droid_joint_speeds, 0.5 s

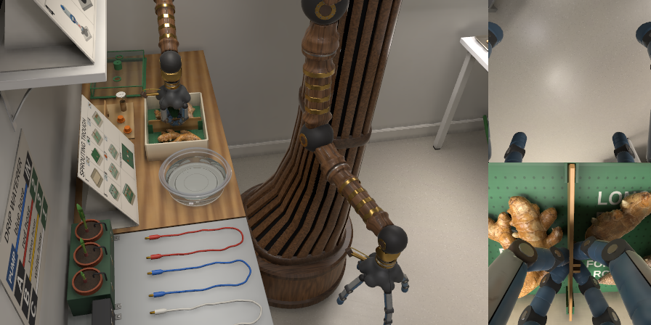R joints 38 73 -131 109 56 -62 -134, 486 -142 853, 0 -5 -100, -75 -67 3, 7, tips 0 -11 175, 16 -2 178, -2 16 178, -9 -1 174. L joints -17 -1 122 85 1 -86 -15, -43 679 715, 0 0 -100, 0 -100 0, 195, tips 0 110 179, 110 0 179, 0 -110 179, -110 0 179. Torso joints 540. Base. Camera 586 1460 2138, -17 -71 -69, -98 21 2

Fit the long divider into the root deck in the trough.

[0.00, 0.00, 0.00, 0.00, 0.00, 0.00, 0.00, 0.94, 0.000, -0.051, 0.033, 0.085, -0.018, 0.063, -0.018, 0.088, 0.066, -0.068, -0.003, 0.051, 0.00, 0.00, 0.00, 0.00, 0.00, 0.00, 0.00, 0.00, 0.000, 0.000, 0.000, 0.000, 0.000, 0.000, 0.000, 0.000, 0.000, 0.000, 0.000, 0.000, 0.000, 0.000, 0.000, 0.000]
